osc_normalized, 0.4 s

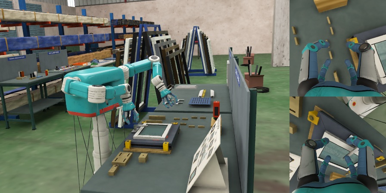R 351 -70 159, 17 5 -98, -6 100 4, 60, tips 0 -37 124, 37 0 123, 0 37 123, -37 0 123. L 442 339 177, 58 0 -82, 58 -70 41, 60, tips 0 37 123, 36 0 123, 0 -37 123, -37 0 123. Base. Camera 1369 -1470 712, -53 82 -22, 84 53 -5

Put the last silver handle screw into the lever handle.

[0.032, -0.098, 0.015, 0.070, -0.026, 0.088, 0.05, 0.000, 0.000, 0.000, 0.000, 0.000, 0.000, 0.000, 0.000, 0.000, 0.000, 0.000, 0.000, 0.000, 0.000, 0.000, 0.000, 0.000, 0.000, 0.04, 0.000, 0.000, 0.000, 0.000, 0.000, 0.000, 0.000, 0.000, 0.000, 0.000, 0.000, 0.000, 0.000, 0.000, 0.000]
